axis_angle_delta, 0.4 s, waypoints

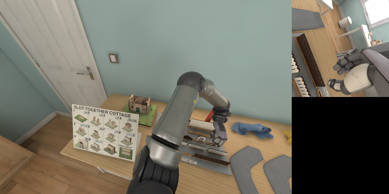R -212 -424 156, 20 10 -97, -29 96 4, 18, tips 13 24 105, 20 55 105, 6 55 105, -8 34 55. Base. Head -75 40. Camera 71 -85 677, 21 -74 -64, -96 -27 0

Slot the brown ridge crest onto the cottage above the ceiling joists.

position: -2.9 4.7 -7.2; rotation: -0.11 -0.20 -0.97 17.4; thumb: 0.0 -0.1 -0.1; index: 0.0 0.1 0.0; ring: 0.0 0.0 0.0
base: 0.0 0.0 0.0
head: 0.1 0.0
